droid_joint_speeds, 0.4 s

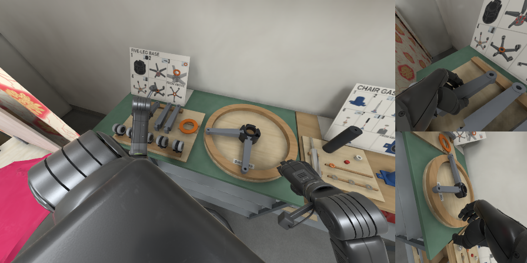R joints 21 27 -38 137 19 -91 -9, 367 -97 169, 35 -24 -91, 57 82 0, 42, tips 15 18 124, 21 75 125, 4 75 125, -12 76 122, -27 78 110. L joints 1 15 44 107 -11 -83 64, 307 617 81, 35 5 -93, 18 -98 2, 25, tips 16 -28 124, 22 -68 125, 4 -67 125, -13 -65 122, -28 -64 109. Torso joints 348. Base. Head 39 52. Camera 53 49 652, 47 38 -80, 63 -78 -1

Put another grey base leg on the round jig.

[0.00, 0.00, 0.00, 0.00, 0.00, 0.00, 0.00, 0.57, 0.000, 0.000, 0.000, 0.000, 0.000, 0.000, 0.000, 0.000, 0.000, 0.000, 0.000, 0.000, 0.000, 0.000, 0.000, 0.16, 0.18, -0.09, 0.41, 0.12, -0.57, -0.19, 0.90, 0.000, 0.000, 0.000, 0.000, 0.000, 0.000, 0.000, 0.000, 0.000, 0.000, 0.000, 0.000, 0.002, 0.001, 0.000, 0.000, 0.000, 0.000, 0.000, 0.00, 0.00]
